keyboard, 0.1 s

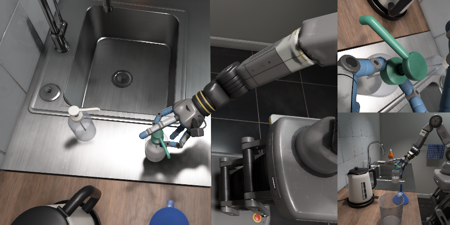R 35 605 214, -71 58 -40, -49 0 87, 25, tips 0 -21 121, 80 0 120, 0 17 120, -81 0 120. Camera 1681, 9 90 42, 100 -10 0

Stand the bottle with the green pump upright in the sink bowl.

> a16 w16 e3 x15 index -2 0 1 ring 2 0 1
